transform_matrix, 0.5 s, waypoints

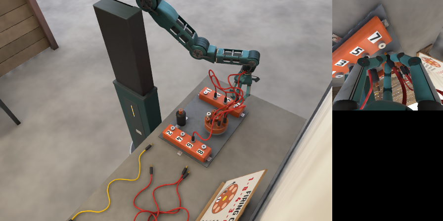R 193 -454 126, -55 -10 -83, -72 -44 53, 11, tips 0 -11 153, 14 8 151, -12 7 149. Base. Camera -720 -809 1180, 45 45 -77, 63 -77 -8
matrix: 0.417 -0.724 -0.549 0.193 -0.894 -0.436 -0.105 -0.454 -0.164 0.535 -0.829 0.126; gripper: 0.011; thumb: 0.000 -0.011 0.153; index: 0.014 0.008 0.151; middle: -0.012 0.007 0.149
base: 0.000 0.000 0.000

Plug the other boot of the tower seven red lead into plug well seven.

matrix: 0.366 -0.772 -0.520 0.192 -0.923 -0.372 -0.097 -0.455 -0.119 0.516 -0.848 0.121; gripper: 0.000; thumb: 0.000 0.001 0.146; index: -0.005 -0.003 0.139; middle: 0.005 -0.002 0.139
